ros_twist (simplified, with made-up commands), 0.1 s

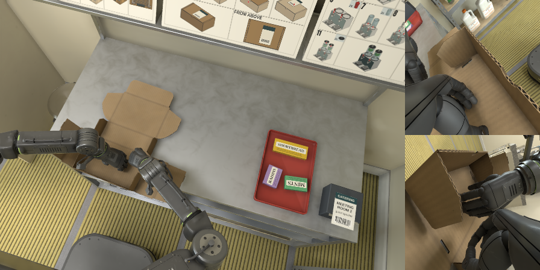R 525 -104 770, 46 -3 -89, 6 100 0, 0, tips 15 31 90, 16 41 91, 5 37 57, -8 34 51, -18 34 46. L 474 4 742, 0 30 -95, -2 95 30, 35, tips 13 -15 104, 18 -63 105, 4 -63 105, -10 -64 102, -23 -65 92. Base. Camera 248 -393 1829, 38 9 -92, 28 -96 2

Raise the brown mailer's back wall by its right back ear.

right_twist: {linear: {x: 0.000, y: 0.000, z: 0.000}, angular: {x: 0.00, y: 0.00, z: 0.00}}
right_gripper: {position: 0.000}
right_thumb: {thumb_x: 0.000, thumb_y: 0.000, thumb_z: 0.000}
right_index: {index_x: 0.000, index_y: 0.000, index_z: 0.000}
right_middle: {middle_x: 0.000, middle_y: 0.000, middle_z: 0.000}
right_ring: {ring_x: 0.000, ring_y: 0.000, ring_z: 0.000}
right_little: {little_x: 0.000, little_y: 0.000, little_z: 0.000}
left_twist: {linear: {x: 0.000, y: 0.000, z: 0.000}, angular: {x: 0.00, y: 0.00, z: 0.00}}
left_gripper: {position: 0.044}
left_thumb: {thumb_x: 0.000, thumb_y: 0.000, thumb_z: 0.000}
left_index: {index_x: 0.000, index_y: 0.000, index_z: 0.000}
left_middle: {middle_x: 0.000, middle_y: 0.000, middle_z: 0.000}
left_ring: {ring_x: 0.000, ring_y: 0.000, ring_z: 0.000}
left_little: {little_x: 0.000, little_y: 0.000, little_z: 0.000}
cmd_vel: {linear: {x: 0.000, y: 0.000}, angular: {z: 0.00}}
